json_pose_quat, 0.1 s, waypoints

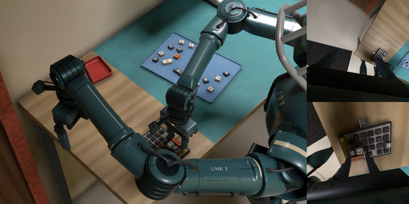R 381 92 40, 0 0 -100, 96 -28 0, 44. L 536 339 306, 0 0 -100, 0 -100 0, 110. Base. Camera 0 896 1340, 31 -54 -78, -88 -48 -2
{"right": {"position": [0.381, 0.092, 0.040], "rotation": [0.001, -0.799, -0.601, -0.001], "gripper": 0.044}, "left": {"position": [0.536, 0.339, 0.306], "rotation": [0.000, 1.000, 0.001, 0.000], "gripper": 0.110}, "base": [0.000, 0.000, 0.000]}

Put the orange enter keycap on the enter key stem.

{"right": {"position": [0.381, 0.092, 0.046], "gripper": 0.043}, "left": {"position": [0.536, 0.339, 0.305]}}
